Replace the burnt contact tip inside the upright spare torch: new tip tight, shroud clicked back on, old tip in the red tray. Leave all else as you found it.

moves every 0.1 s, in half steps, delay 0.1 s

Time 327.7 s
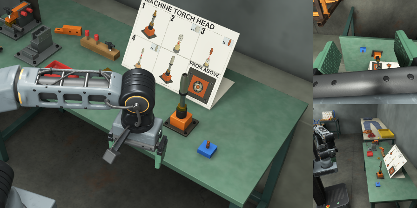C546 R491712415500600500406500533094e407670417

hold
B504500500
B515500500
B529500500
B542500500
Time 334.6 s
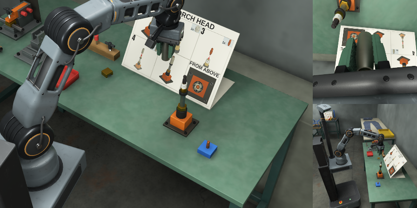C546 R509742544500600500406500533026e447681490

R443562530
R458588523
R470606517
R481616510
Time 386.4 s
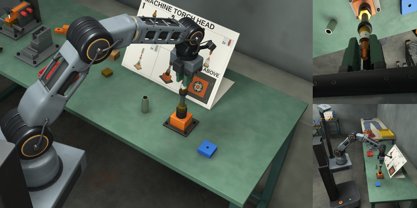C546 R527764535500600500572500431019e459690491

R500500500500496500500
R500500500500460500500
R502500500500414500500
R502500500500390500500
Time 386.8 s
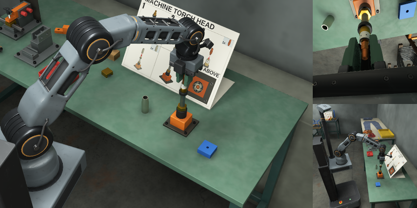C546 R527764535500600500585500447019e459690491

R500500500500384500500
R500500500500384500500
R500500500500384500500
R500500500500384500500
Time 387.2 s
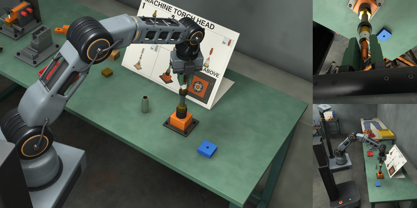C546 R528764535500600500595500530019e459690491

R500500500500384500500
R500500500500384500500
R500500500500384500500
R500500500500384500500
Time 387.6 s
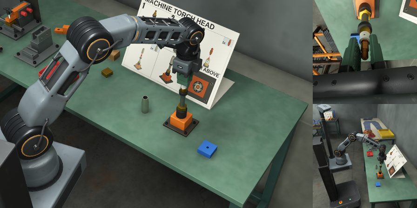C546 R528764535500600500538500593019e459690491

R500500500500384500500
R500500500500384500500
R500500500500382500500
R500500500500382500500
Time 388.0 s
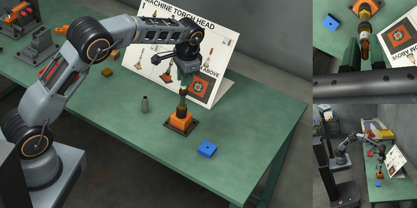C546 R528764535500600500454500589019e459690491

R500500500500384500500
R500500500500386500500
R500500500500384500500
R500500500500384500500
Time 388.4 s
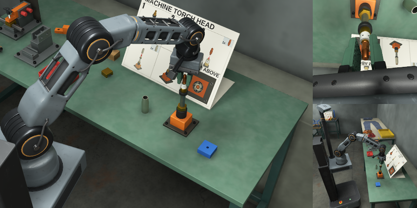C546 R528764535500600500402500521019e459690491

R500500500500384500500
R500500500500384498500
R500500500500384498500
R500498500500384500500
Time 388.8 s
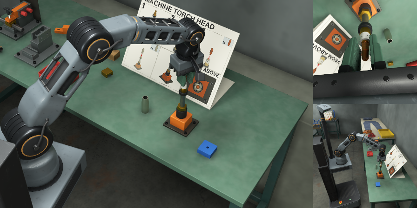C546 R528764535500600500421500439019e459690491

R500500500500386500481
R500500500500422500500
R500500500500468500500
hold
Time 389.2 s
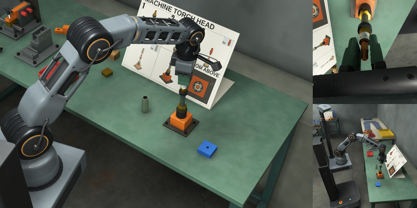C546 R528764535500600500476500403018e459690491

R500500500
hold
hold
hold
R500500500500548500500
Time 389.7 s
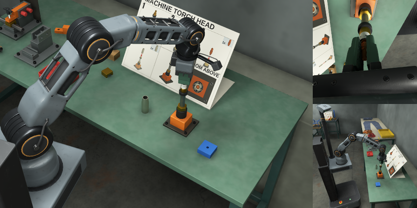C546 R528764535500600500477500403010e459690491

R500500500500598500500
R500500500500616500500
R500500500500616500500
R500500500500616500500
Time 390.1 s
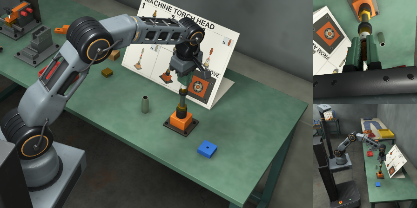C546 R528764535500600500421500439010e459690491

R500500500500616500500
R500500500500616500500
R500500500500616500500
R502500500500616500500
